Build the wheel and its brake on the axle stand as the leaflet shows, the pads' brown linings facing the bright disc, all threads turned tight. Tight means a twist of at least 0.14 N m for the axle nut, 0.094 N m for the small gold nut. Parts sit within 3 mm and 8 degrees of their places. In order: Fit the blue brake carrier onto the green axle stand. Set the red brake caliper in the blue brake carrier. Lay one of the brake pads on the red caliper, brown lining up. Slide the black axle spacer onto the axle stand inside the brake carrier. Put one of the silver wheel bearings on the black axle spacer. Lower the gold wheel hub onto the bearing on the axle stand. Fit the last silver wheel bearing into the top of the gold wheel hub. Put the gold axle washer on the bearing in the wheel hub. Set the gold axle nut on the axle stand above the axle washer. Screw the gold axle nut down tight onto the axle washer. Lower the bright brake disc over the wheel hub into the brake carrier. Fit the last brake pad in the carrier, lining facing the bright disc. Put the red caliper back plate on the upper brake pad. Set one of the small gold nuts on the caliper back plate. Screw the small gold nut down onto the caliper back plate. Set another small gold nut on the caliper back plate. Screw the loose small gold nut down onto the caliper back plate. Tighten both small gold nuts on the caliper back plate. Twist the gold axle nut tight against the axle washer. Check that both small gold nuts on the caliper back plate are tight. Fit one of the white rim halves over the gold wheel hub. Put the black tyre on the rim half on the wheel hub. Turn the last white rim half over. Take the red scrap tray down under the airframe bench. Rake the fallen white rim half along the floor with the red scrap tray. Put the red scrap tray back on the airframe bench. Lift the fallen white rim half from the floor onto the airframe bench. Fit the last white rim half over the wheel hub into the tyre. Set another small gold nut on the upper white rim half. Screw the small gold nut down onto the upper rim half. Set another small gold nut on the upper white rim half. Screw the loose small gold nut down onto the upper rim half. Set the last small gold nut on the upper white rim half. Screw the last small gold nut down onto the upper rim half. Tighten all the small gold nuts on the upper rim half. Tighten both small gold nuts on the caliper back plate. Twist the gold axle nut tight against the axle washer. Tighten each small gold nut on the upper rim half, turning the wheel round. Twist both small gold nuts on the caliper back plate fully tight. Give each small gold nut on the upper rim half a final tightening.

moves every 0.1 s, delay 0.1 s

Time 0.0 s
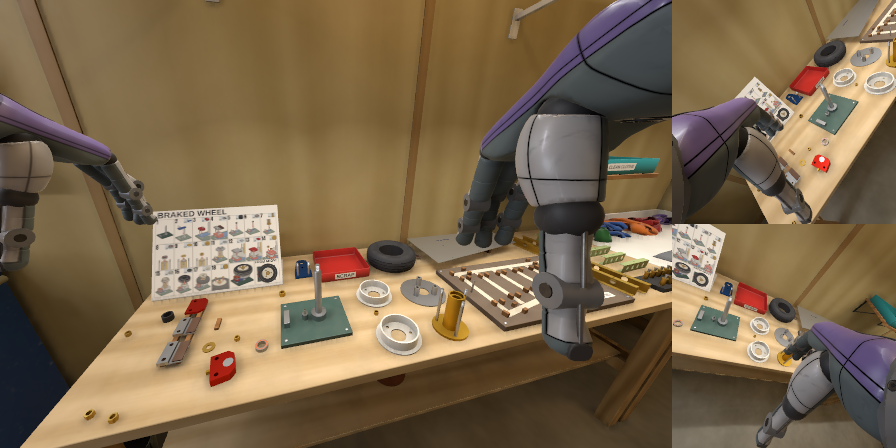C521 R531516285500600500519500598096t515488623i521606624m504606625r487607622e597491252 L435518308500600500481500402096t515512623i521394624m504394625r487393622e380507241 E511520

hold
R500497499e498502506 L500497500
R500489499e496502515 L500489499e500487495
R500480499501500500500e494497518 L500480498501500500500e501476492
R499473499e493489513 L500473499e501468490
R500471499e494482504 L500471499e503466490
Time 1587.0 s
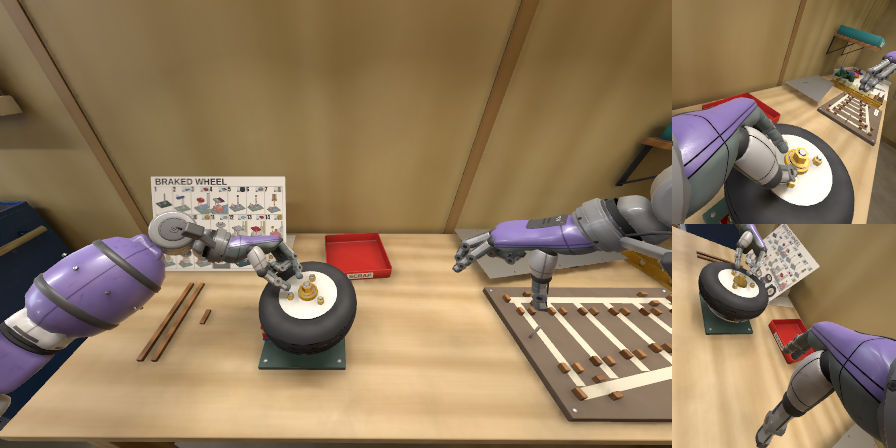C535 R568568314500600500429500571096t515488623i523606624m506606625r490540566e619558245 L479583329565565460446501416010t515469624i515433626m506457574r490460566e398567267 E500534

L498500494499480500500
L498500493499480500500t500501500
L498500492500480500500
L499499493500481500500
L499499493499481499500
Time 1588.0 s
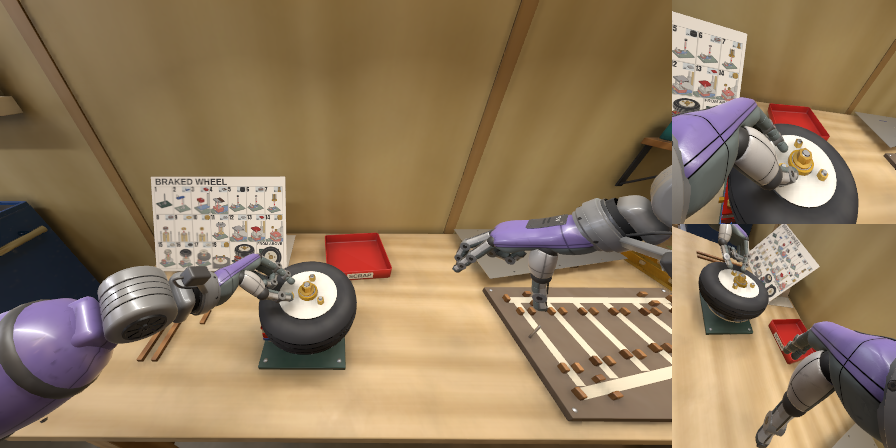C535 R568568314500600500429500571096t515488623i523606624m506606625r490540566e619558245 L478584325576564507509500400012t515472624i515432626m506457574r490460566e386564248 E500534

hold
hold
hold
L499503500
L498506499
L499507499
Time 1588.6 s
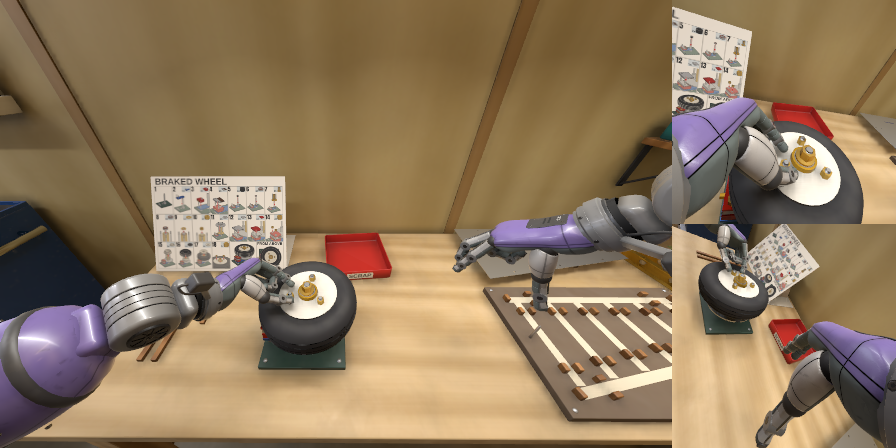C535 R568567314500600500429500571096t515488623i523606624m506606625r490540566e619558245 L478586324576564509511500401012t515472624i515432626m506457574r490460566e386565247 E500534

L499505500
L500503500
hold
Li499501500r501500500
Lt499500500
Li499502499
L500504500
L500505500499499500500t499500500i500502499r500499500
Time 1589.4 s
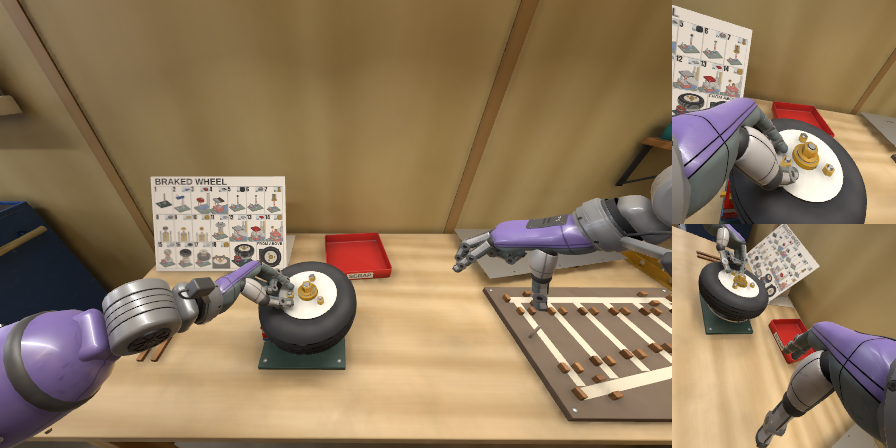C535 R568568314500600500429500571096t515488623i523606624m506606625r490540566e619558245 L477587324576564509511501401012t516472624i515434625m506457574r490460566e386565247 E500534

hold
Lt498501500i500499501
Li500498501
hold
Lt498498500i500502500
Lt499495500i500505500
hold
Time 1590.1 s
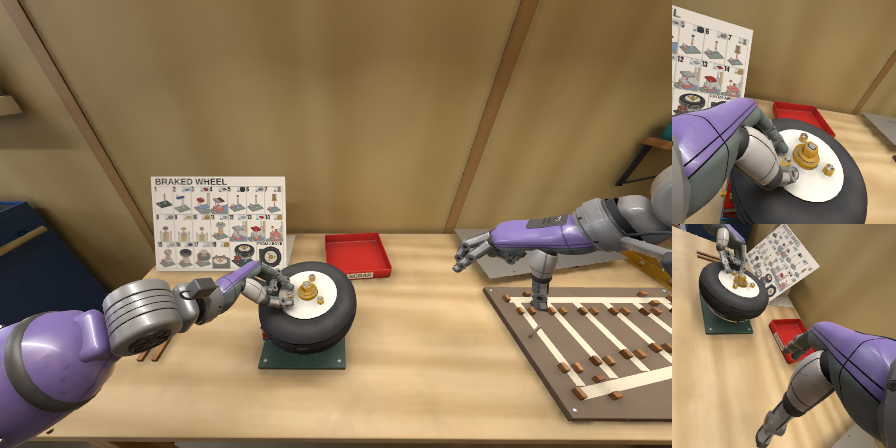C535 R568568314500600500429500571096t515488623i523606624m506606625r490540566e619558245 L477587324576565509512501401011t516471625i515435626m506457574r490459566e386566247 E500534

Lt499495500i500506500
Lt499495500i501506500
Lt499497500i501507500
Lt499500499i501507499
Lt499494498i501507498m500500499
